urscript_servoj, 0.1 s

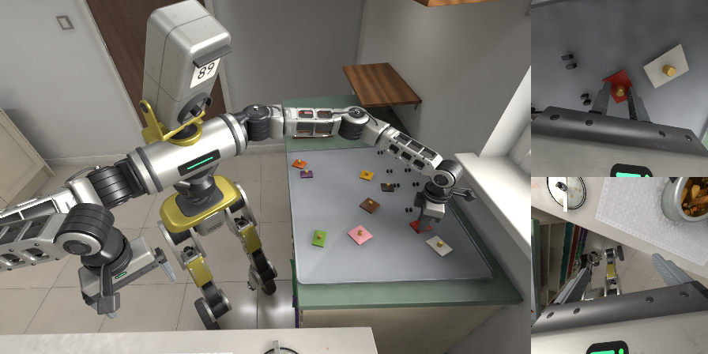R joints 131 65 -106 126 -64 97 -120, 320 -244 243, 0 0 -100, 0 -100 0, 110. L joints 82 58 -95 50 95 -78 23, 500 524 24, 0 -1 -100, 52 -85 1, 30. Torso joints 412. Base. Camera 684 -146 753, -63 38 -67, 57 81 -8
servoj([2.2792, 1.1278, -1.8463, 2.1943, -1.1155, 1.6997, -2.0870]) # right
rq_move(0) # right
servoj([1.4368, 1.0119, -1.6656, 0.8702, 1.6574, -1.3644, 0.4028]) # left
rq_move(186) # left
set_torso([0.412])
set_base([0.000, 0.000, 0.0000])

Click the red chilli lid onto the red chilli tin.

servoj([1.4369, 1.0148, -1.6659, 0.8766, 1.6549, -1.3606, 0.4074]) # left
rq_move(255) # left
set_base([0.000, 0.000, 0.0002])
